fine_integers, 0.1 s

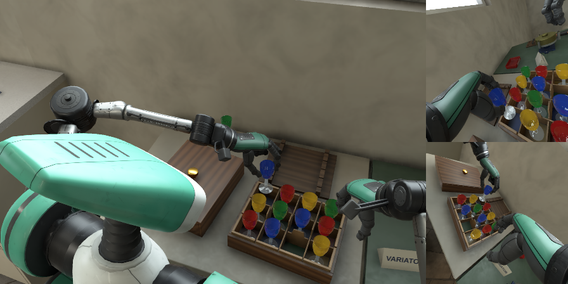R 434 -324 244, 0 0 -100, 73 68 0, 53, tips 15 13 124, 24 80 125, 7 81 125, -10 41 66, -21 39 59. L 552 -77 166, 12 -36 -93, -74 59 -32, 32, tips 14 -22 124, 23 -68 125, 6 -69 125, -10 -43 56, -22 -42 51. Base. Camera -97 -338 880, 62 41 -66, 53 -85 -4
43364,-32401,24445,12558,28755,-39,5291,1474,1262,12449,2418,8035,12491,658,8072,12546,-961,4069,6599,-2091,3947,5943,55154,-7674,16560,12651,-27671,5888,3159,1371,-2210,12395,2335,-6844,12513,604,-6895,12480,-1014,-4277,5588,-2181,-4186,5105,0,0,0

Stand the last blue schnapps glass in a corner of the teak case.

43377,-32421,24432,12556,28755,-38,5272,1481,1272,12450,2415,8051,12493,662,8077,12548,-963,4069,6599,-2068,3949,5956,55268,-7748,13386,12645,-27543,5720,1668,1485,-3448,12123,2266,-6298,12439,601,-6408,12322,-1025,-4288,5560,-2114,-4099,5132,3,9,4
